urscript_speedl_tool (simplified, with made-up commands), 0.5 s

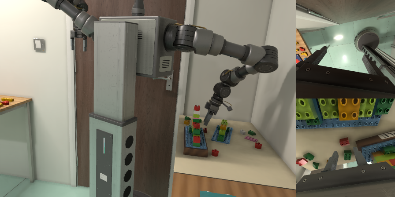R 366 431 1240, -30 95 7, -23 0 -97, 47. L -464 70 1541, 0 100 0, 84 0 -55, 110. Base. Camera 496, 1 24 97, 100 -6 0

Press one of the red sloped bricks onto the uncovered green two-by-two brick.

right: speedl(in_tool([0.022, 0.000, 0.074, -0.01, 0.00, -0.03]), a=5)
right: rq_move(145)
left: speedl(in_tool([0.000, 0.000, 0.000, 0.00, 0.00, 0.00]), a=5)
left: rq_move(0)
set_base([0.000, 0.000, 0.000])
